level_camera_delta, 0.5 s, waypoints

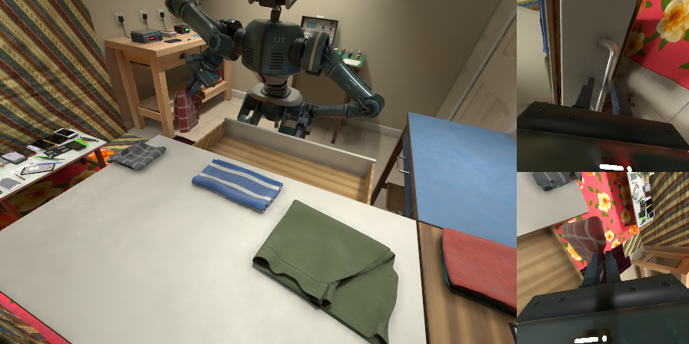R -226 342 892, -57 80 17, -68 -58 45, 11. L 217 599 975, -34 45 -83, 18 90 41, 32. Base. Camera 1275, 4 62 78, 100 -7 0

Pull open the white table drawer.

R500500500500500500498 L516488521500500500500 B500500500
